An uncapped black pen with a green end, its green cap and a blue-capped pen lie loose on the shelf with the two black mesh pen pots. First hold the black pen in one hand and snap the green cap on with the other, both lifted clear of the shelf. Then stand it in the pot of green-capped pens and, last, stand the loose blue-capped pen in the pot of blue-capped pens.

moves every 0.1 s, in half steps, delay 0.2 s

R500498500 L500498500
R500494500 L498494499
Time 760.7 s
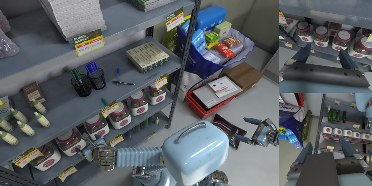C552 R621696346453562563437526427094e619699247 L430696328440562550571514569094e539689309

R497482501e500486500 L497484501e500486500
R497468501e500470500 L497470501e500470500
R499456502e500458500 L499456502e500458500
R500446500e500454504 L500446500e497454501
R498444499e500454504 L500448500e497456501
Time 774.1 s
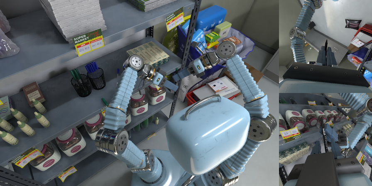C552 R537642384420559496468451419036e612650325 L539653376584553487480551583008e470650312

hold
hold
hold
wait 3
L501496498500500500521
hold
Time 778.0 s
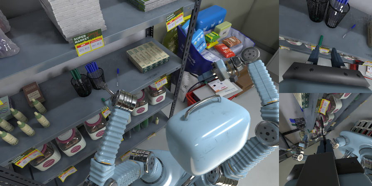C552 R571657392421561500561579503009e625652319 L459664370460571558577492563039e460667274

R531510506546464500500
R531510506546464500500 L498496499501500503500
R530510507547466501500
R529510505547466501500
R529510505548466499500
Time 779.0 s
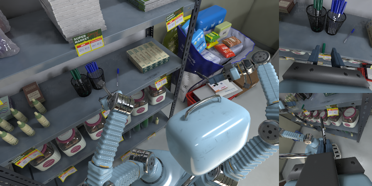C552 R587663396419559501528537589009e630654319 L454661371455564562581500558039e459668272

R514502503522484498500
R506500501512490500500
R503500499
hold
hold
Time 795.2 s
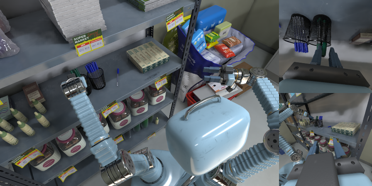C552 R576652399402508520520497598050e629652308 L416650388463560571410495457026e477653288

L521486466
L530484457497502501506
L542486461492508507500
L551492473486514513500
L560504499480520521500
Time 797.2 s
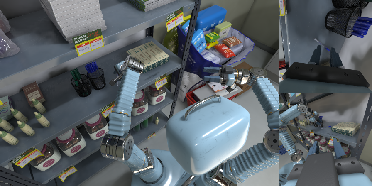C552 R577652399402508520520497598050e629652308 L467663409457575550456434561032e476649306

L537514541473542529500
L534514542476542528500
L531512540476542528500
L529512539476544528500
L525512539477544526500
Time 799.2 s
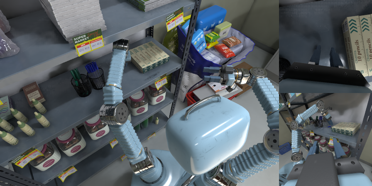C552 R577652399402508520520497598050e628652308 L467672440491591541598501519032e468655344

L481496497e477520522
L493496496e493508508
hold
hold
L500506500
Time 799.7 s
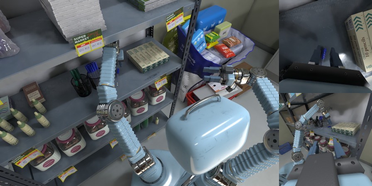C552 R576652399402508520520497598050e628652308 L462671439498593537600500507032e463660351

L499518502
L499526506502502501500
L499530506
L499524506
L501512503
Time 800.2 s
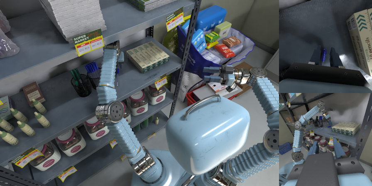C552 R576652399402508520520497598050e628652308 L461676441497593537600500506032e462659349

L500504500
hold
hold
L501496498500500500468
hold
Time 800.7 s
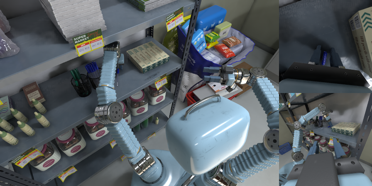C552 R576652399402508520520497598050e628652308 L461679441497593538600500506032e462659347

hold
hold
hold
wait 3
L501490498
L501482498
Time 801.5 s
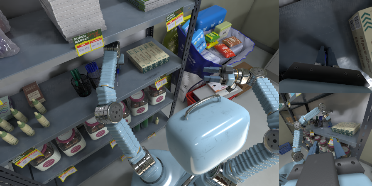C552 R576652399402508520520497598050e628652308 L461679441498593537600500506011e462659347

L503470495503498506500
L503462490507498513500
L505454487513496523500
L507452483517492532500
L512450479523488542500
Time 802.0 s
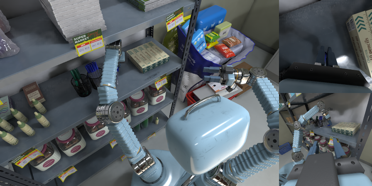C552 R576652399402508520520497598050e628652308 L462673440492591540600506507011e463659348

L511450476527488547500
L508450473529486548500
L506450469530486546500
L506446469532484545500
L505442466533484543500
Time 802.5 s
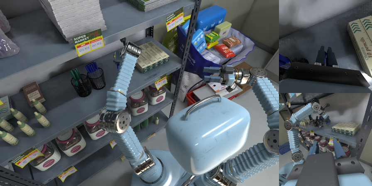C552 R577652399402508520520497598050e628652308 L464661435455570555589540523011e470651333

L503440465534482542500
L498440462536480538500e525490459
L494438460539480537500
L492436457541480534500
L490434456544480531500
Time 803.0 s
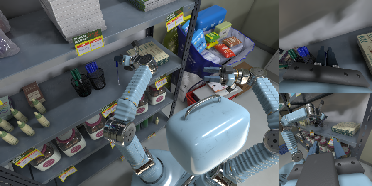C552 R577652399402508520520497598050e629652308 L464646426426529561564557551011e477648320

L487432454546480528500
L483432452548480524500
L478432449548482520500
L472434448551482514500
L469436449553484511500
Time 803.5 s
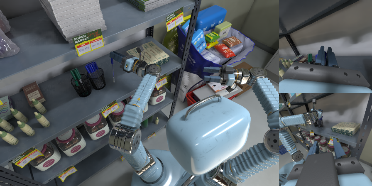C552 R577652399402508520520497598050e629652308 L461630415414485549539543581011e483647312

L467442457551486507500
L463452468543488505500
L460470490532492504500
L461484508522494501500
L465496522512498500500
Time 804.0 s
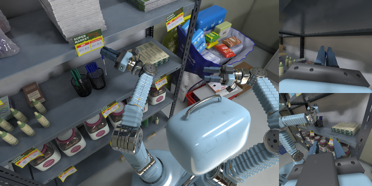C552 R577652399402508520520497598050e629652308 L453616405411462527526508596011e485646311

L471504528
L480504523
L486504517
hold
hold
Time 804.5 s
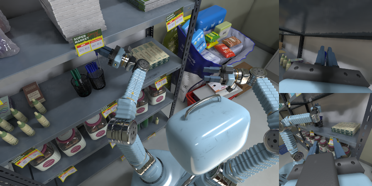C552 R577652399402508520520497598050e629652308 L445616411411460523525500597011e480647319

hold
hold
L498502499
L497508501
L493522501499498497500
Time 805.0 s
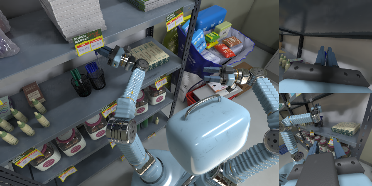C552 R577652399402508520520497598050e628652308 L445616412411460523525500597011e479647320

L488534500499498493500
L483544502498500487500
L480550503497500485500
L478554502495500484500
L480556503497500485500
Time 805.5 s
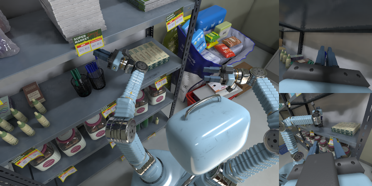C552 R577652399402508520520497598050e629652308 L442625413409466523525500597011e478647321

L486552501498500487500
L490548501499500490500
L494538499498500495500
L496528498
L496518498
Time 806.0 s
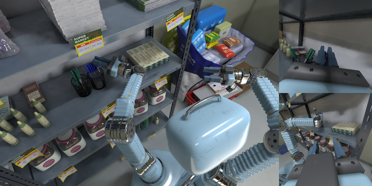C552 R577652399402508520520497598050e629652308 L438639414406476524525500597011e478648321

L498508499
L499502497
hold
hold
hold
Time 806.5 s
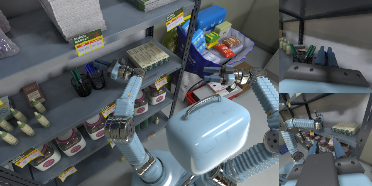C552 R577652399402508520520497598050e628651308 L438643413406477524524500597011e477648321

L498498499499500497515
hold
L501498498500500500500
hold
L504496497
L510494494
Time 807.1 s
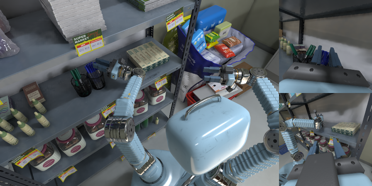C552 R577652399402508520520497598050e629652308 L438643414406477524524500597026e477648321

L523490492
L536484488
L544478486500500496500
L546472487501498494500
L540466490501496489540
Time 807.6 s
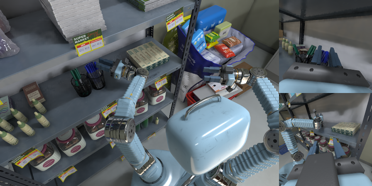C552 R577652399402508520520497598050e628652308 L444641412406477524525500597026e478648321

L525466496501496487540
L513466498501496485540
L503472499502496488540
L496482500502496492538
L496490498
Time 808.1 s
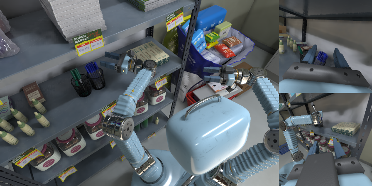C552 R577652399402508520520497598050e628652308 L451633411403488521521497598063e475648325

L499496497500500500500
hold
hold
L506496489500504500500
L516496479500508500500
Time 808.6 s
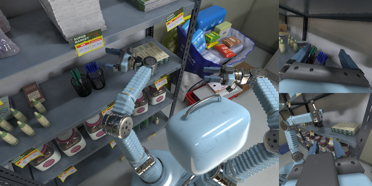C552 R577652399402508520520497598050e628651308 L451632411402490520520496598094e474649328

L530496462500516500500e556484419
L541498450500524500500
L554496434501530498500
L560496428501532498500
L555498430499530497500
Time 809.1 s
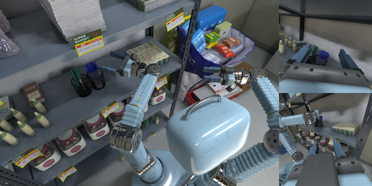C552 R577652399402508520520497598050e629652308 L458632403406490533533496594094e484647312

L544500440498526499500
L533500456498520499500
L522498473501512498500
L509496487501506498500
hold
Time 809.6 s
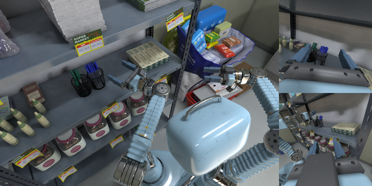C552 R577652399402508520520497598050e629652308 L470632388416490554554496584094e489652285

L499498497
hold
hold
hold
hold
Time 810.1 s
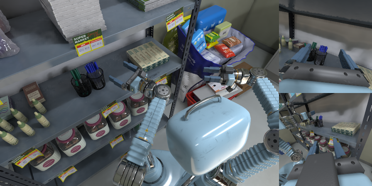C552 R577652399402508520520497598050e629652308 L471632387417491555555496583094e488653283

hold
hold
hold
hold
hold
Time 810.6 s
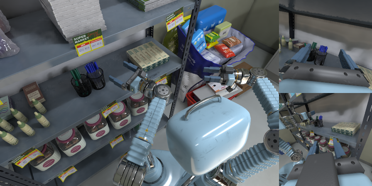C552 R577652399402508520520497598050e629652308 L471632387417491555555496583094e488653283

done
